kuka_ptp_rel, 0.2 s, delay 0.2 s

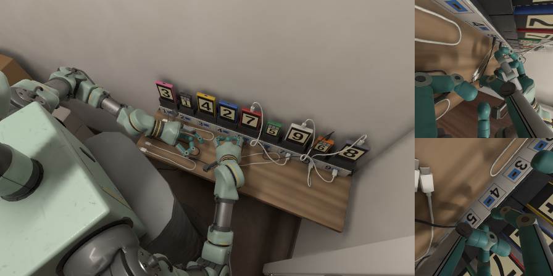R joints 11 13 -32 111 46 -71 8, 486 7 867, 56 58 -60, 38 46 80, 31, tips 0 28 102, 19 11 147, -18 10 146. L joints 29 51 -79 124 -5 -34 -80, 405 76 878, 60 -66 -45, 65 7 76, 10, tips 0 0 146, 16 -10 108, -17 -10 109. Torso joints 449. Base. Camera 169 -295 1705, 28 39 -88, 75 -66 -5

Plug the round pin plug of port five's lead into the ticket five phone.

R: PTP_REL {A1 3.63, A2 0.57, A3 -3.60, A4 -0.95, A5 6.35, A6 -2.53, A7 -3.07}
R: GRIP(30.6)
L: PTP_REL {A1 4.92, A2 1.07, A3 -6.25, A4 1.55, A5 3.22, A6 -1.62, A7 -6.82}
